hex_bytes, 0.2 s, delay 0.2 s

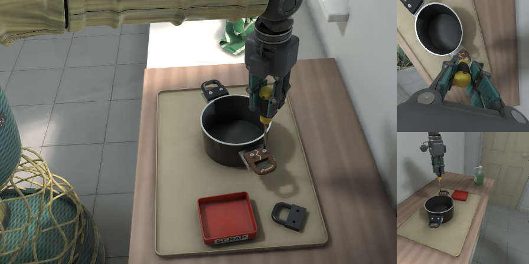R 104 593 631, 0 100 0, 82 0 -58, 27. Camera 836, -4 73 68, 100 5 0

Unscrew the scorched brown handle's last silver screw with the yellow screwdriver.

802803838802802794D80
